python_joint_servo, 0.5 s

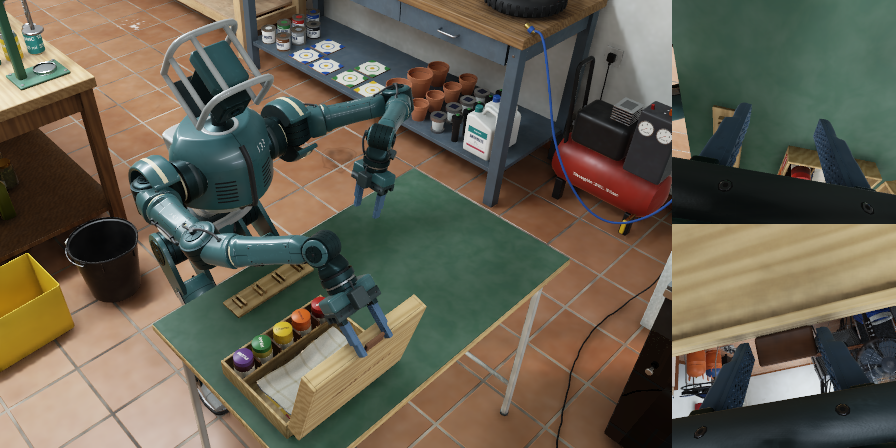R joints 100 12 -71 38 -120 70 27, 761 -164 294, 71 1 -71, 1 100 2, 59. L joints 104 64 -85 122 -70 91 -29, 364 216 181, 0 -21 -98, 100 2 0, 59. Torso joints 266. Base. Camera 1342 -797 1333, -56 51 -65, 68 73 0
right.servo_j([1.741, 0.201, -1.239, 0.666, -2.095, 1.214, 0.473])
right.gripper.move(0.059)
left.servo_j([1.811, 1.124, -1.479, 2.128, -1.214, 1.595, -0.509])
left.gripper.move(0.059)
torso.move(0.266)
base.move(0.000, 0.000, 0.000)

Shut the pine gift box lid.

right.servo_j([1.741, 0.201, -1.238, 0.665, -2.094, 1.214, 0.472])
right.gripper.move(0.053)
